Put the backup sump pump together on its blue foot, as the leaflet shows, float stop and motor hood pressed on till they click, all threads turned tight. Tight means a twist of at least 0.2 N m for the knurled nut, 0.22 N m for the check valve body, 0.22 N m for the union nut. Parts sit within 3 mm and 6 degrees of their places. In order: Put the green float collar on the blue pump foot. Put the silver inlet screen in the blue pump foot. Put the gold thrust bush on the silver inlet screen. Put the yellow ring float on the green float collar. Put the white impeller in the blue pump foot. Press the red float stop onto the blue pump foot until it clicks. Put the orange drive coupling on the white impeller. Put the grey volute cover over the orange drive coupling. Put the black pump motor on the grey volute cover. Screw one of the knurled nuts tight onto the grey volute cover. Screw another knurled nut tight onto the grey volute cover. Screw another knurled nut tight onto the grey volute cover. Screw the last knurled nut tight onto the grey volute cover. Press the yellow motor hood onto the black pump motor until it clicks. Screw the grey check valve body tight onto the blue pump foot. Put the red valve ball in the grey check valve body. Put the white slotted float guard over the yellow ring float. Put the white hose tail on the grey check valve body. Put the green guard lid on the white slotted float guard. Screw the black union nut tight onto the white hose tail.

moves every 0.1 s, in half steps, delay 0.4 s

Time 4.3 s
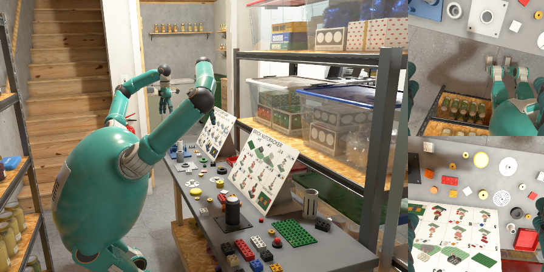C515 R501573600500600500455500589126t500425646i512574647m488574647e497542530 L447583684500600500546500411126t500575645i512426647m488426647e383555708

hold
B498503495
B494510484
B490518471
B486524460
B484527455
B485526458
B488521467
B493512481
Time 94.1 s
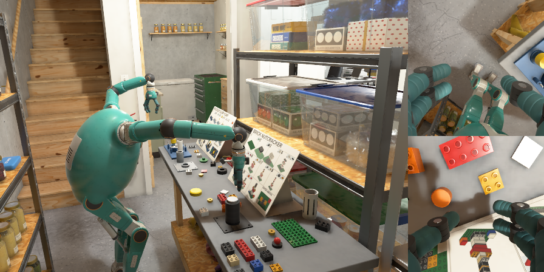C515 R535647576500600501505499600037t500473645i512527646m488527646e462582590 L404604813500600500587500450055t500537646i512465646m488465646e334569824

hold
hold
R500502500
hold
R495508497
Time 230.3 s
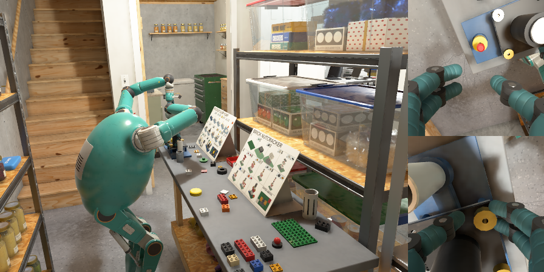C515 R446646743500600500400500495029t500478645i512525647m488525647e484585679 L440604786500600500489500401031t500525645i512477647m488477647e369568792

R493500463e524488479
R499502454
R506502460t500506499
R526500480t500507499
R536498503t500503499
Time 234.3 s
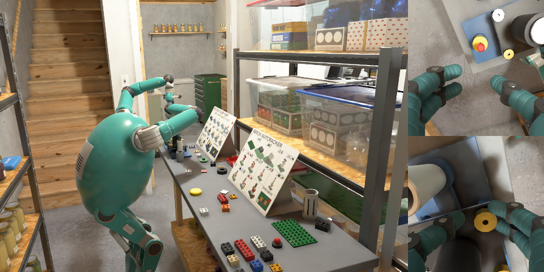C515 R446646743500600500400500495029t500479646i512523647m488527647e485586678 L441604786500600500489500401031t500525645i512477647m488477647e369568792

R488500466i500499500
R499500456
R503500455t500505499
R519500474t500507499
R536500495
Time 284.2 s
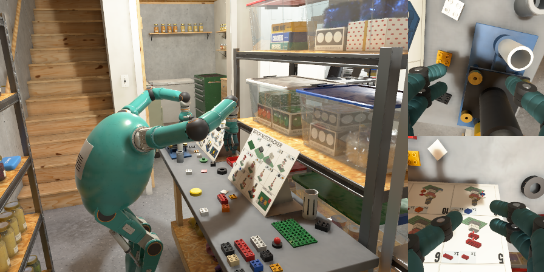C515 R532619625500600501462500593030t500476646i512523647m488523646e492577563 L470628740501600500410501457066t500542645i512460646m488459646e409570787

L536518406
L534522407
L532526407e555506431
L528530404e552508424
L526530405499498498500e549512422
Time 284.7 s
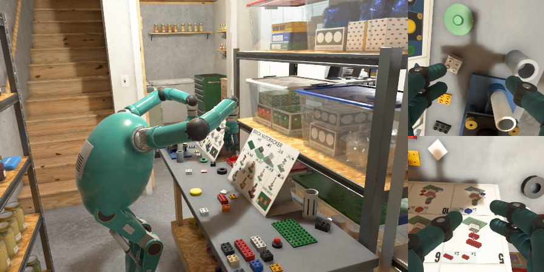C515 R532619625500600501462500593030t500476646i512523647m488523646e492577563 L481631714500600500410500456066t500542645i512460646m488459646e430569772

L525532407
L527530408
L524530415
L519524426
L514518446
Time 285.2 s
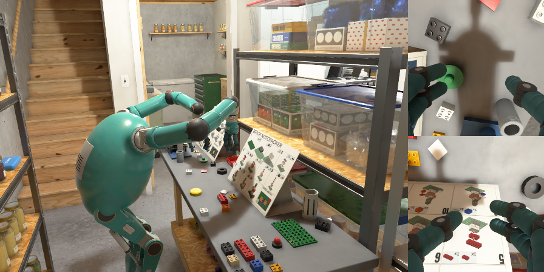C515 R532619625500600501462500593030t500476646i512523647m488523646e492577563 L490638688500600500411500455066t500542645i512460646m488459646e446571752

L511512464
L507506481
hold
hold
hold
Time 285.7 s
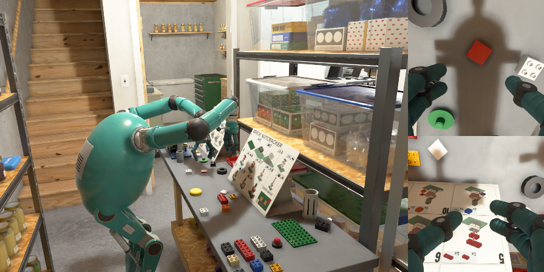C515 R532619625500600501462500593030t500476646i512523647m488523646e492577563 L495645669500600500411500455066t500542645i512460646m488459646e454577732

B499499500
B497496500
B494492500
B490486500
B486481500
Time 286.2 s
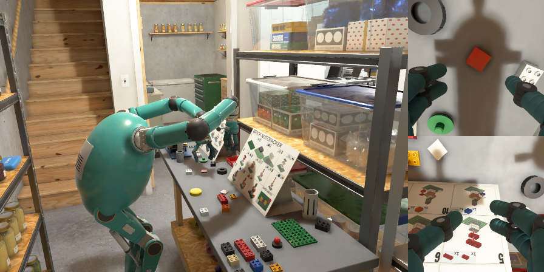C515 R532619625500600501462500593030t500476646i512523647m488523646e492577563 L496645667501600499411500455066t500542645i512460646m488459646e455578730

B482477500
B479473500
B477470500
B475467500
B474465500
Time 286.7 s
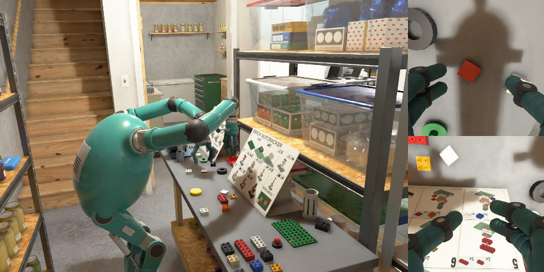C515 R531619616500600501462500593030t500476646i512523647m488523646e491577556 L495645659501600499411500455066t500542645i512460646m488459646e454578723

B473464501
B472463501
B472464500
B473465500
B475466500
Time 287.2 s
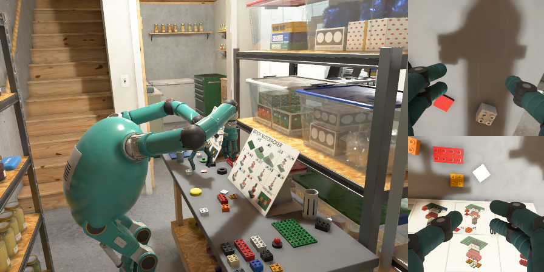C515 R528619594500600501462500593030t500476646i512523647m488523646e488577535 L492645637501600499411500455066t500542645i512460646m488459646e451578702

B476468500
B479472500
B481475500
B484479500
B488484500
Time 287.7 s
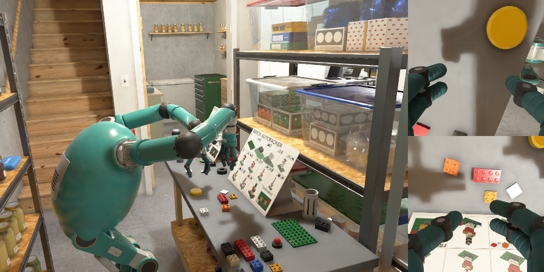C515 R525619570500600501462499593030t500476646i512523647m488523646e485577511 L488645613501600500411500455066t500542645i512460646m488459646e448578678

B492489500
B495494500
hold
hold
hold
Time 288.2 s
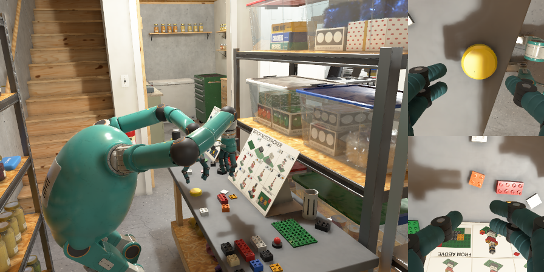C515 R523619555500600501462499593030t500476646i512523647m488523646e483577495 L486645598501600500411500455066t500542645i512460646m488459646e445578662

hold
hold
L500510502500496500500
L499518504500492500500
L499516504502490500500
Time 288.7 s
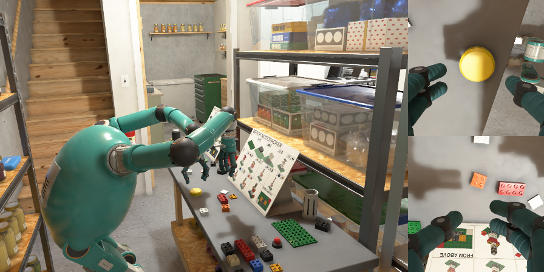C515 R523619555500600501462500593030t500476646i512523647m488523646e483577493 L486645597501600499411500455066t500542645i512460646m488459646e445578660

L500512502501488502500
L500512502500490502500
L499516504
hold
hold
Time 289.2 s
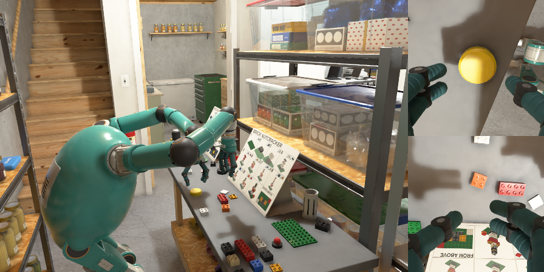C515 R523619555500600501462499593030t500476646i512523647m488523646e483577493 L486648598500600500414500450066t500542645i512460646m488459646e445579660

L500500500
hold
L500502500
L499508498
L497518497
L497528497
L496532499
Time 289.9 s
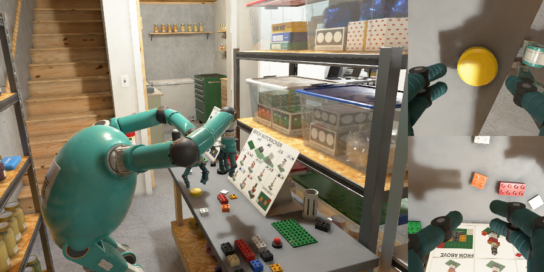C515 R523619555500600501462499593030t500476646i512523647m488523646e483577493 L486651598500600500415500447066t500542645i512460646m488459646e446580661

L498532500
L500526500
L500518500
L500512500500500498500
hold
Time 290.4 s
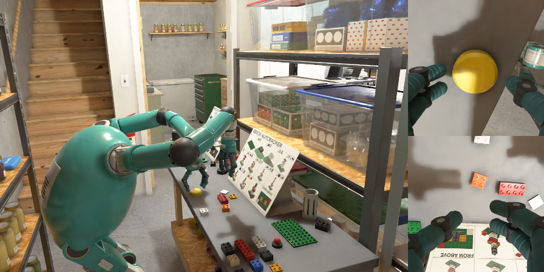C515 R523619555500600501462499593030t500476646i512523647m488523646e483577493 L485656598500600500415500447066t500542645i512460646m488459646e446583660

L500502500
hold
hold
Lt500495500i500505500m500505500
hold
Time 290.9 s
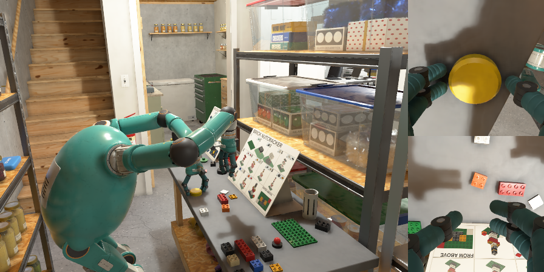C515 R523619555500600501462499593030t500476646i512523647m488523646e483577493 L485661598500600500415500447066t500542645i512460646m488459646e447586660

Lt500495500i500505500m500505500
Lt500495500i500505500m500505500
Lt500495500i500505500m500505500
Lt500495500i500505500m500505500
Lt500495499
Lt500482496i500513498m500513498
Lt500470490i500522494m500522494
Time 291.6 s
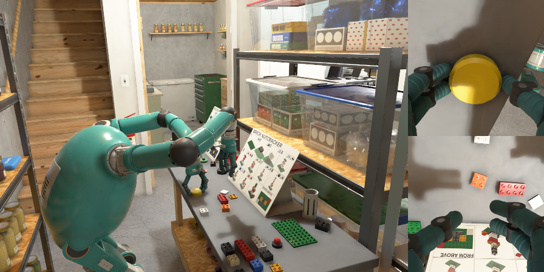C515 R523619555500600501462499593030t500476646i512523647m488523646e483577493 L485661598500600500415500447054t500536646i512465646m488465646e447586660

Lt500467488i500525493m500525493
L500492500t500467487i500527492m500527492
L500476502t500467488
L495460519500496500500t500468488
L490450549500492500500
L485450577500488500500
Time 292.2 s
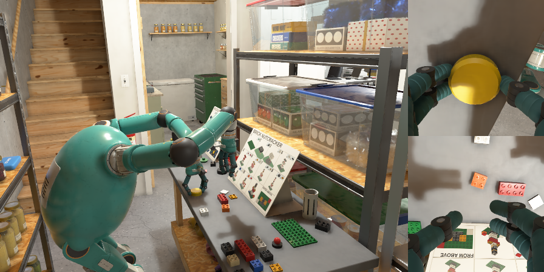C515 R523619555500600501462499593030t500476646i512523647m488523646e483577493 L485661598500600500415500447049t500533645i512467646m488467646e447586660

L480460596500486502500e468468587
L478468604500486502500e459472589
L477472606500486502500e454476585
L477476608500486502500e447482586
L477474608502486500500
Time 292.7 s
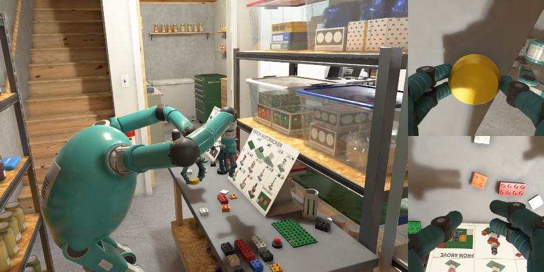C515 R523619555500600501462499593030t500476646i512523647m488523646e483577493 L482649610501600500419501441048t500533645i512467646m488467646e443579670

L479468606502486500500
L477476606501486502500
L479472606500486500500
L477474606500486500500e429492558
L477472608500486502500e430490550
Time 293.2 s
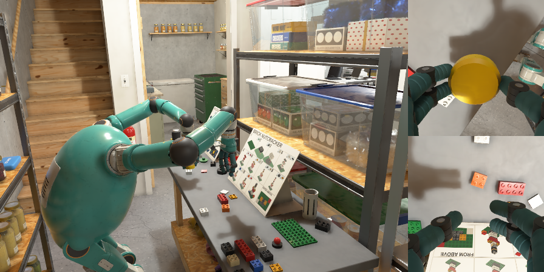C515 R523619555500600501462499593030t500476646i512523647m488523646e483576493 L476641639501600500427501431048t500533645i512467646m488467646e429572694

L477472606501486502500e433494543
L479474606502486500500e435496537
L477476608500486500500e434496533
L477476608500486500500
L477476606502486500500
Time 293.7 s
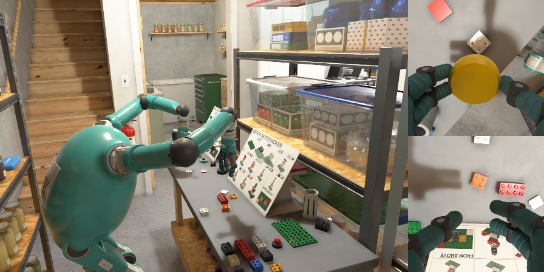C515 R523619555500600501462499593030t500476646i512523647m488523646e483577493 L470634669500600499437500422048t500533645i512467646m488467646e410571711

L477476608501486502500
L477476608501486502500
L477478608500486500500
L477478606500486500500e467498508
L477476606502486500500
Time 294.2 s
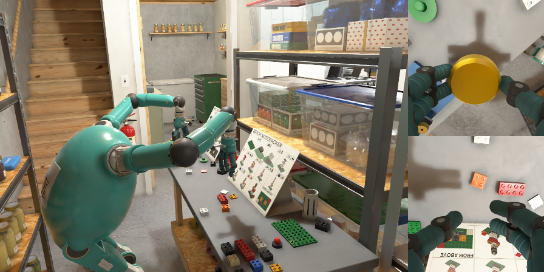C515 R523619555500600501462499593030t500476646i512523647m488523646e483577493 L463627698500600500448500414048t500533645i512467646m488467646e393570719

L477474606502486500500
L477478608502486500500
L477478608502486500500
L479482600502488500500
L482492586
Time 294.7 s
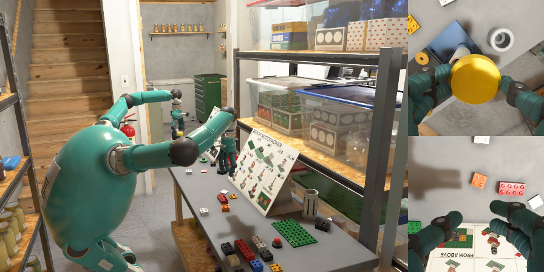C515 R523619555500600501462499593030t500476646i512523647m488523646e483576493 L457621727500600499460499408048t500533645i512467646m488467646e383571722

L487506561502498500500
L493520535502498500500
L499520514
hold
L500502500
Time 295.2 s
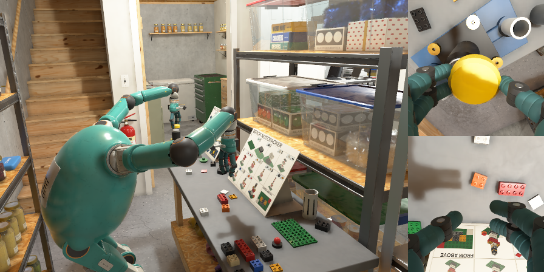C515 R523619555500600501462499593030t500476646i512523647m488523646e483576493 L451617753500600499469499405048t500533645i512467646m488467646e384573723

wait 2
L502502499
L505504497502500499500
L507508498
L504510499
L500510500e496498499
